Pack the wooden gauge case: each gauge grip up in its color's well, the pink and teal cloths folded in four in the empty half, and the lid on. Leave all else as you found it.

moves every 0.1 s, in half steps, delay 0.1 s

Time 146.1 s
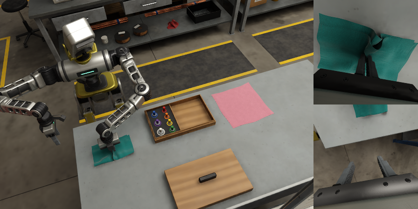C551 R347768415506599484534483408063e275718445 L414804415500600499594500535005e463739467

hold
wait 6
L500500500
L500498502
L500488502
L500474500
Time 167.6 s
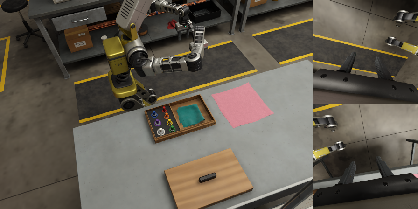C551 R551771565500600500594500533056e536714495 L531771623500600500405500467054e478729670

B569500500
B570500500
B571500501
B572500501
B572500500
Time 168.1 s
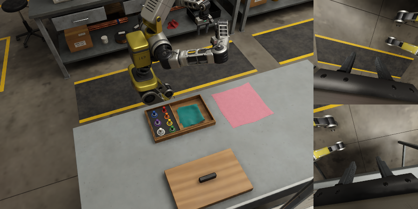C551 R587771578500600500594500533056e573714507 L567771636500600500406500467054e514729683

B570500500
B568500500
B566500500
B564500500
B561500501
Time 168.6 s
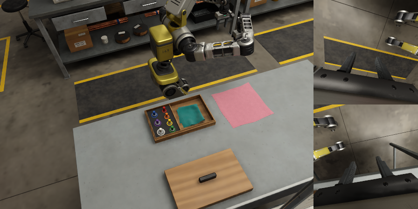C551 R624771591500600500594500533056e609714520 L604772649500600500406500467054e550729695

B557500501
B553500500
B548500500
B543500500
B538500500
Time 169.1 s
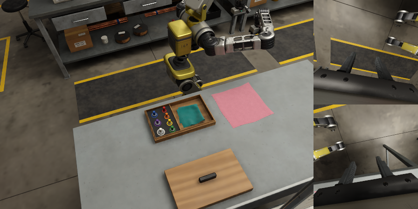C551 R653772601500600500594500533056e639714531 L633772659500600500406499467054e580729706

B532500500
B526500500
B520500500
B514500500
B507500500
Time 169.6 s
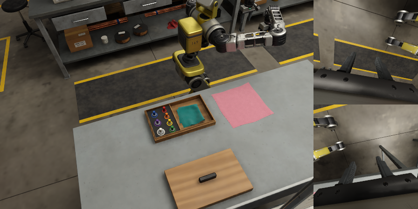C551 R669771607500600500594500533056e654714536 L649772665500600500406499467054e595729711

B502500499
B500500494
B500500487
L500500500 B501500480
R500500498 B502500473
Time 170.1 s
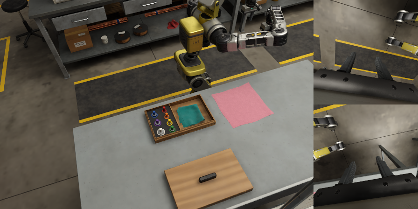C551 R671771605500600500595500531056e655714535 L652772663500600500405500469054e599729711

B503500467
L502500498 B503500461
B503500454
B503500449
R500500498500502500500 B503500444
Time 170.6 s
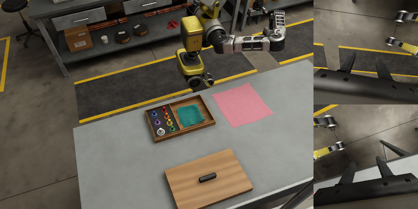C551 R672771590500600500598500518056e646714522 L661772650500600500402499482054e615729704

B503500439
B503500434
L500500498 B504500430
B505499427
B505499424
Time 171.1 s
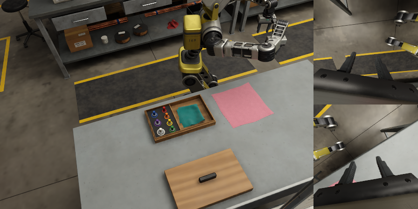C551 R668771562500600500600500493056e627714502 L672771623499600500400499506054e641729687

B504500421
B504500419
B505500418
B505500418
B505499418
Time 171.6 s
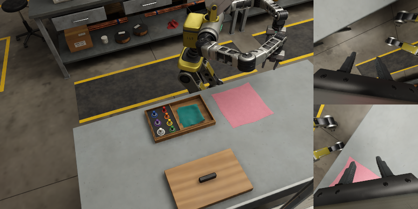C551 R654771530500600500593500463056e597714486 L676771587499600500407499536054e666729657

B504499418
B504500418
B504500420
B505500422
B505500425
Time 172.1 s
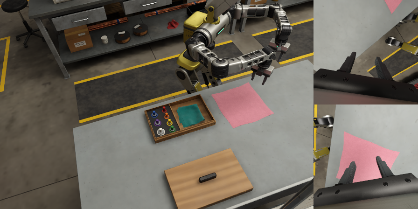C551 R630771503500600500577500436056e561714479 L669772550499600500423499563054e681729620

B504500428
B504499432
B504499436
B503500441
B503500446
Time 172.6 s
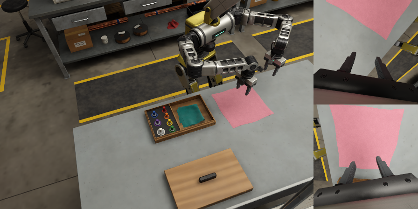C551 R603771486500600500557500418056e531714481 L653771521500600500443499582054e684729585

B503500451
B503500456
L502500502 B502500462
B501500469
B501500476
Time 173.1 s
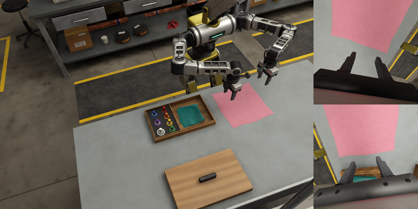C551 R583771480500600500541500409056e511714488 L639772505500600500459499591054e681729563

R502500500 B501500483
R504500500 B501500489
hold
hold
R500500500500498500500
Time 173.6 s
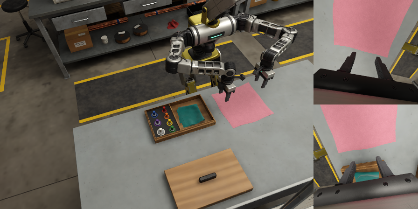C551 R577771479500600500535500407056e506714491 L634771500500600500464500593054e679729555

hold
hold
R502506500 L502506500
R504514500 L502512500
R506524500 L504522498
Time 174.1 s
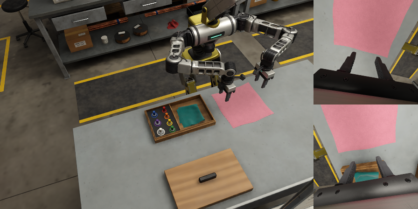C551 R577772479500600500536500407056e506715491 L634772501500600500464500593054e679729556

R508536500 L508532498
R512548500500502500500 L512546498500502500500
R514556500 L512556496
R514560500500502500500 L512564496
R512562500500502500500 L512568496498502500500
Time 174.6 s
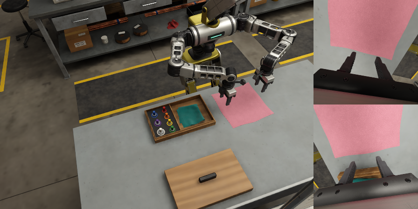C551 R580781479500600500536500407056e509720489 L636781500500600500465499594054e680734557

R508560500 L508566498
R504558500 L506562500
R502552500 L502550498
R502542500 L500538500
R500528500 L500524500
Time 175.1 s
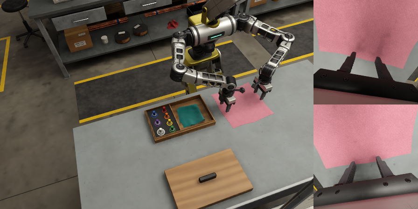C551 R582799479500600500535500406056e512728488 L638799499500600500465500594054e680741558

R500516500 L500516500
R500508500
hold
hold
hold
hold
